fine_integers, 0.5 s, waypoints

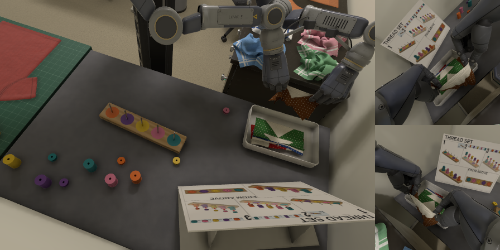R 431 312 157, 9 45 -89, 93 -36 -9, 0, tips 8 42 123, 18 47 124, 6 45 63, -10 43 56, -22 42 51. L 501 395 157, -11 2 -99, -64 77 8, 0, tips 8 -45 122, 19 -51 124, 7 -45 63, -10 -43 56, -22 -42 51. Base. Camera 778 -200 740, -44 23 -87, 32 94 9
43147,31234,15670,-22987,-15304,-4829,0,784,4178,12332,1827,4712,12440,646,4505,6273,-1021,4311,5589,-2167,4217,5101,50086,39513,15717,10362,-28655,-800,0,833,-4507,12155,1890,-5104,12448,685,-4469,6261,-978,-4314,5623,-2191,-4204,5121,0,0,0

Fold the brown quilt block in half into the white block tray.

43012,31016,15767,-22979,-15307,-4834,0,1677,5749,11741,2000,3077,11631,644,4507,6264,-1075,4366,5551,-2122,4224,5118,49996,39389,15832,10361,-28669,-830,0,1646,-5537,11748,1977,-3848,11831,681,-4492,6325,-992,-4259,5643,-2131,-4185,5149,1279,452,476
